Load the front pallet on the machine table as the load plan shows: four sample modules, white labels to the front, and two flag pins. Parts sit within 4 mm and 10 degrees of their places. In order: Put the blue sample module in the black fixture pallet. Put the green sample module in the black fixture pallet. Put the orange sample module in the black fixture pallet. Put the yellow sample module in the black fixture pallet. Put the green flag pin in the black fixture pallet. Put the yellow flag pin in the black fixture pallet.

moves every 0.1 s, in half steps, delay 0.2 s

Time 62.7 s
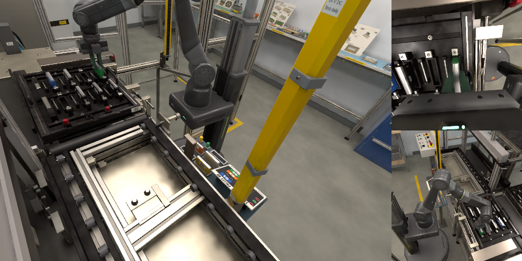C542 R398616465500600500576500565014e475507466

R502500501
hold
hold
R503502499500500500516
hold
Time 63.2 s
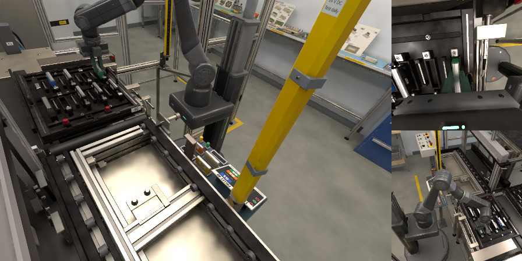C542 R398618465500600500576500565014e475507466

hold
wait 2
R502498501
R502488501
R502470501
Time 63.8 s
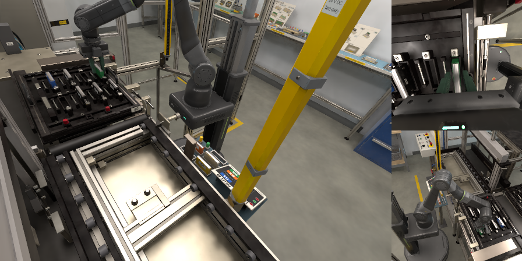C542 R398618465500600500576500565030e475508466

R510454496
R522442490
R547450477500500500506
R581472458
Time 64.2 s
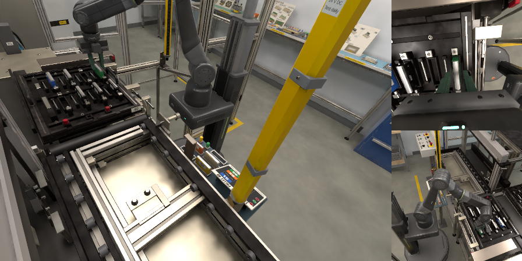C542 R399611464500600500576500565030e481505467

R606488445
R617494439
R618498437
R618500437
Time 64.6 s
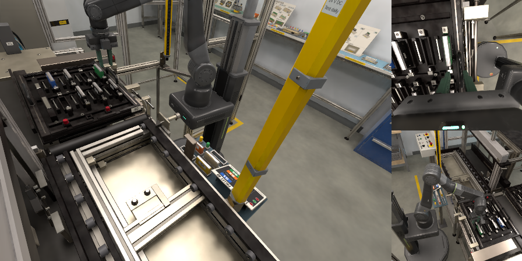C542 R417605455500600500576500565036e499499467

R618500437
R620500438
R620500438
R618500437
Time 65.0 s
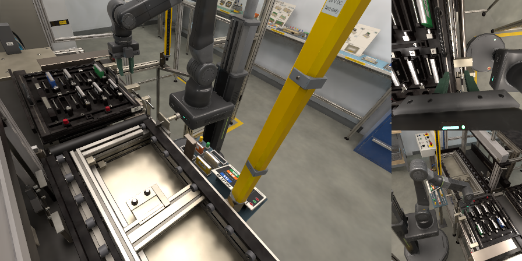C542 R443605441499600500576500565036e517497473

R618500437
R618502437
R618506437
R616512436
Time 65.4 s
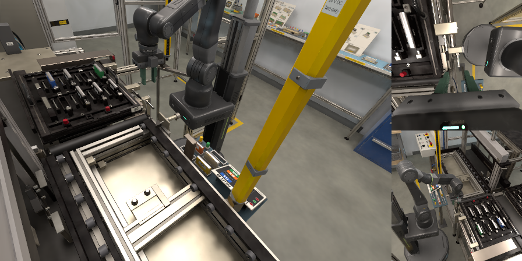C542 R470606428499600501576500565036e525497484

R615522438
R614534437
R608550440
R602566444
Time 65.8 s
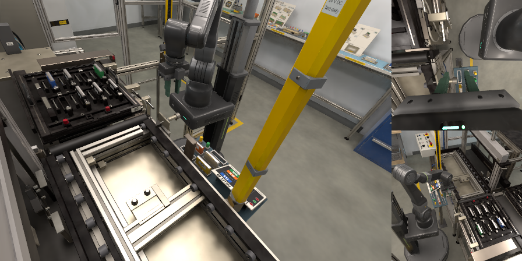C542 R495609415499600501576501565036e521497483

R588584452
R571602461
R551610472
R531606483
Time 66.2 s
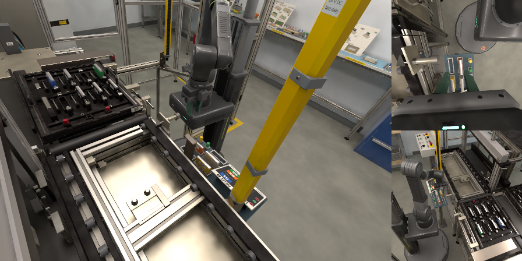C542 R516625404499600501576500565036e524498460

R515588491
R503566497
R500542500
R499520502
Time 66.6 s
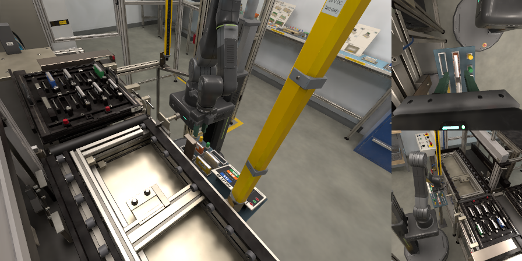C542 R522646400499600501576500565036e530505437

R499508502
hold
hold
hold
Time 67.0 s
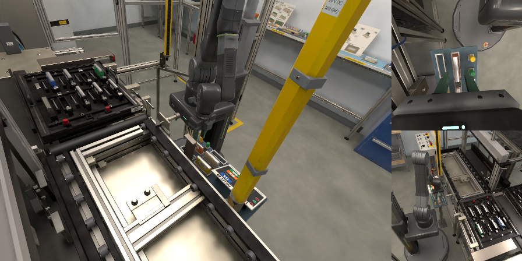C542 R522651400500600500576500565036e531506433

hold
hold
R497500501
R495500502
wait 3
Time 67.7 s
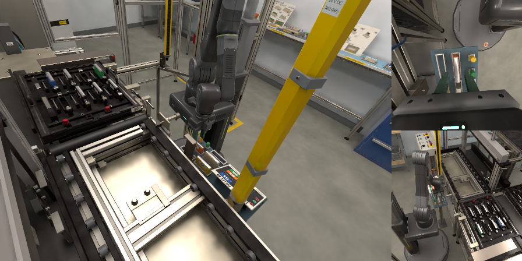C542 R522651400500600500576500565036e531506433

R499516502
R501534503
R501544503
R499542502
R499528502
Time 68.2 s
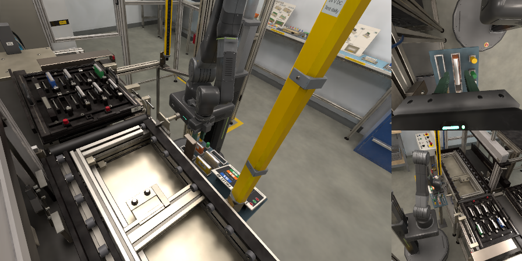C542 R522656400500600500576500565036e533510425

R499512502500500500464
hold
hold
hold
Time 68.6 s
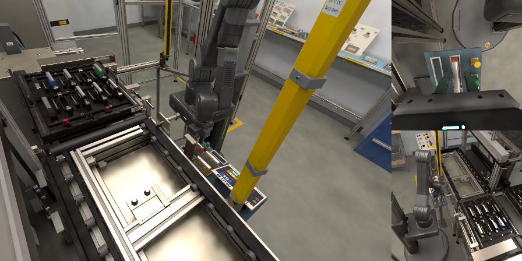C542 R522661401500600500576500565036e534513421

hold
hold
hold
hold
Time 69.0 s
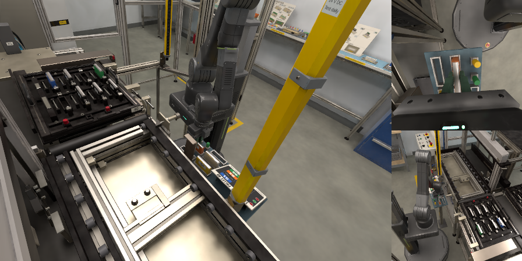C542 R522661401500600500576500565014e534513421

R499486502
R499466502
R499438502
R497414501
R494392504
R489378506
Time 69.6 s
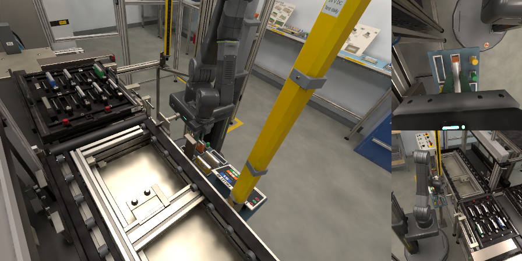C542 R522651401500600500576500565014e530505436

R476374511500498500500
R461380516500494500500
R440390524500482500500
R422402530502468501500
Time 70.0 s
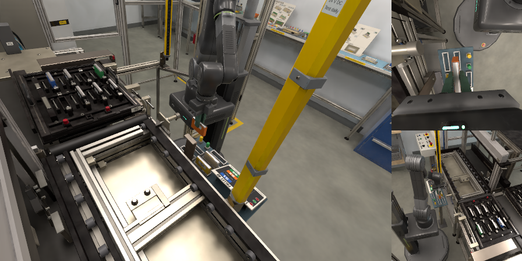C542 R518625402500600499575500566014e522497468

R406420536502448501500
R398438539501430503500
R395454542501418503500
R394468540501412503500
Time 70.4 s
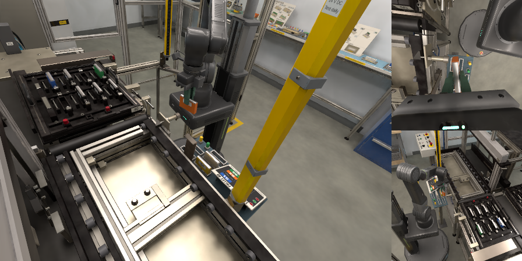C542 R500605409501600499551500586014e522497486

R394480540501410503500
R393488542501410503500
R393494542501408503500
R393498542502408501500
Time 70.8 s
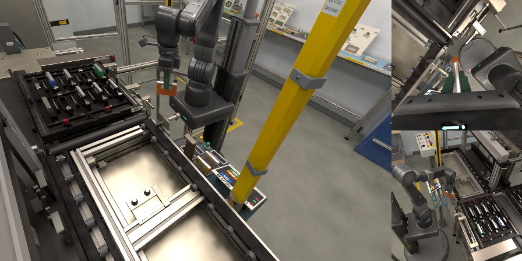C542 R478598418501600499488501599014e525497485

R391500543501408503500
R388502544501406503500
R388502544501404503500
R388502544501404503500
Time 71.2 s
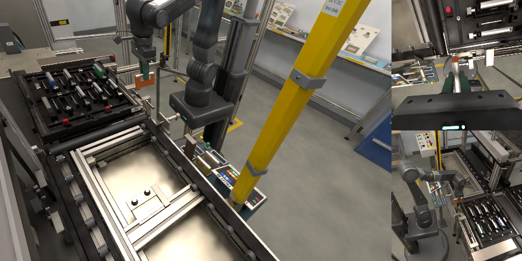C542 R454597427501600499427501568014e519497475

R387502545501404503500
R387502545501404503500
R385504547501408503500
R382504548501414503500
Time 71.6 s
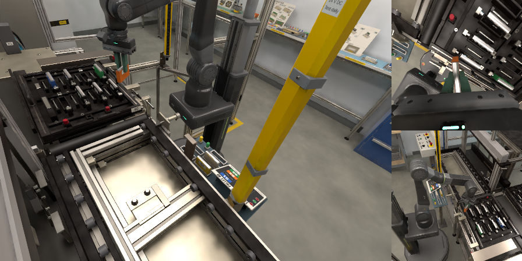C542 R430597437501600499400501502014e505498467

R379508549501426503500
R379512549502442501500
R390520544500464500500
R406528538499482502500
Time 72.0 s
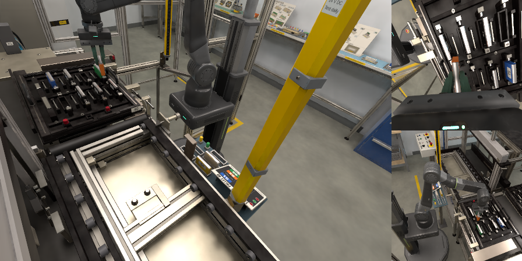C542 R404598447500600500416500445014e485504463

R434534526501492503500
R466538514
R489528506
R497516501
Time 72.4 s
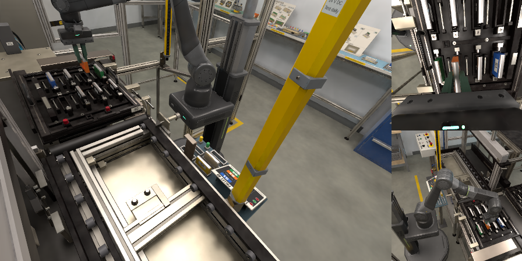C542 R386604454500600500424500435014e471510462

hold
hold
hold
hold
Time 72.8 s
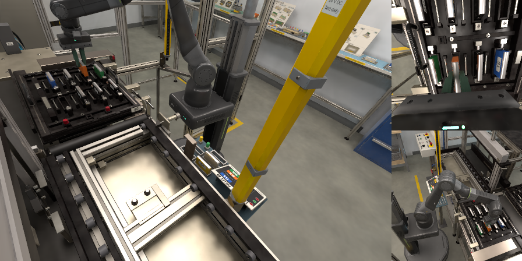C542 R385608454500600500424500435014e470511461

hold
R505498498
R507498499
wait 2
R502510501
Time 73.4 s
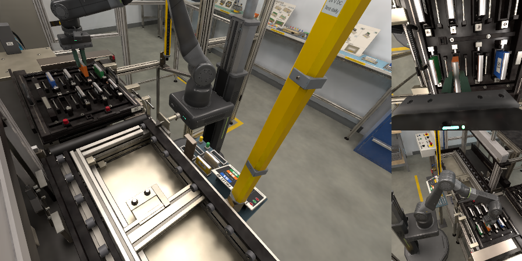C542 R386608454500600500424500435014e470510461

R503522499
R503528499
R503528499
R502528501
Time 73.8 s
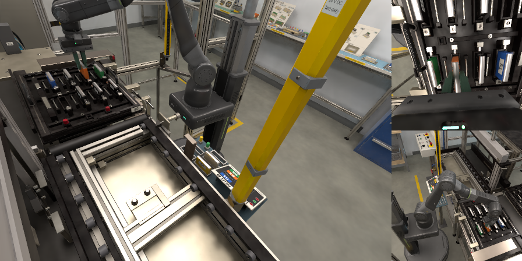C542 R386612454500600500424500435014e468511461

R502522501
R502512501
R504506500
hold
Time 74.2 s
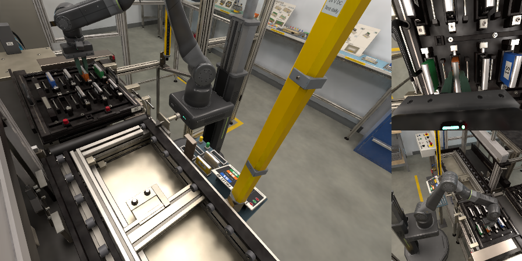C542 R386617454500600500424500435014e466513460

hold
hold
R502500501500498500516
hold
hold
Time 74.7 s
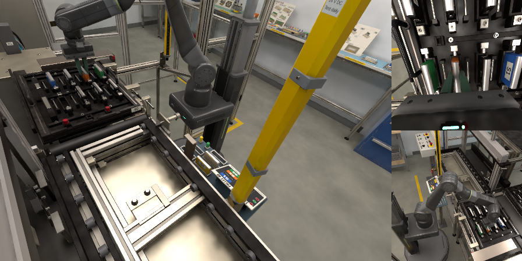C542 R386617454500600500424500435014e466513460

hold
hold
hold
R503490499
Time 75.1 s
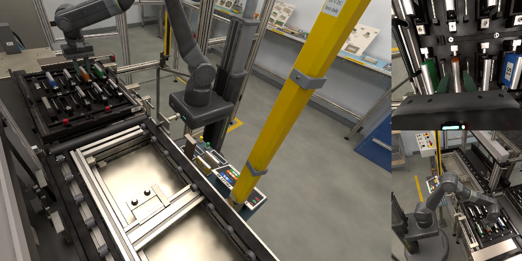C542 R386618454500600500424500434030e466513460

R503474499
R510460496
R524452489
R551458472500500500506
R580470454
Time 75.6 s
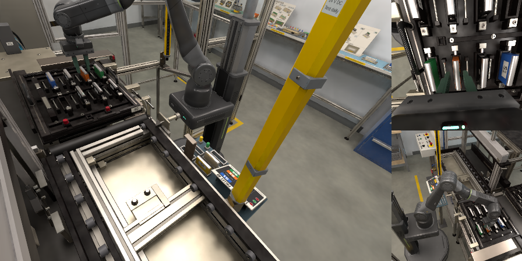C542 R387612453500600500425500434030e471510461

R603482442
R612488437
R614494437
R614496437
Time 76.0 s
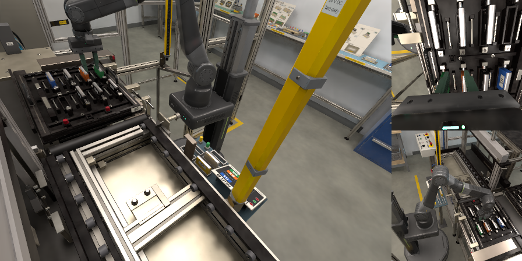C542 R406606443500600500425500434036e488503461

R614498436
R614500436
R614500437
R614498437
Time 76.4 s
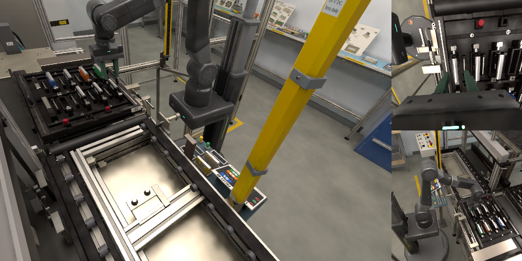C542 R431605429500600500425500434036e504499463

R612498435
R612500435
R612500435
R612500435
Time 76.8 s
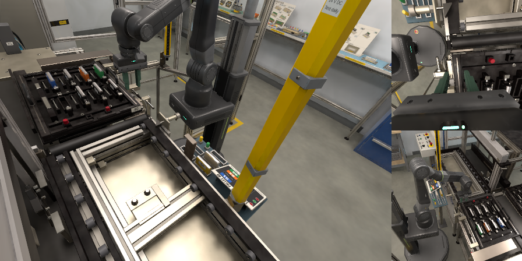C542 R456605415499600501424500434036e515497468

R612500435
R612502435
R612508437
R612516437
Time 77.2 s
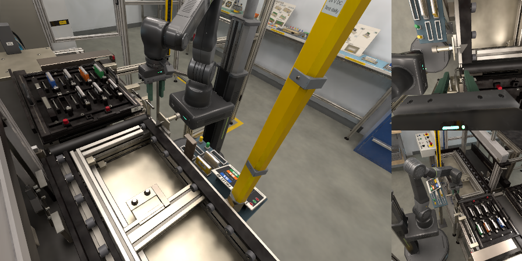C542 R481605401499600500425500434036e519497469

R610526436
R607538437
R601552441
R593568444
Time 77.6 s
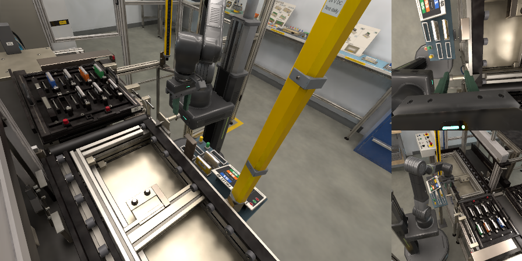C542 R505610388499600500425500434036e521498459

R581586452
R564602462
R544608473
R524602484
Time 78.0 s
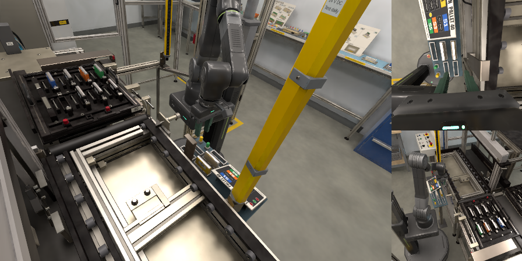C542 R524626377499600501425500434036e529504439

R511584494
R503562499
R500538500
R498518499
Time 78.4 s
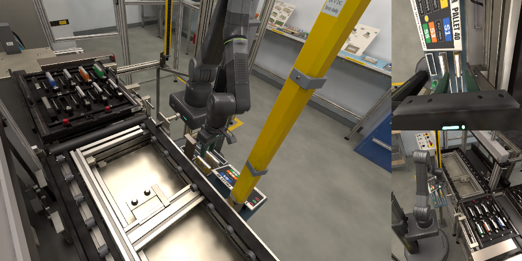C542 R530647374500600501424500434036e534511423

R499506502
R499502502
hold
hold
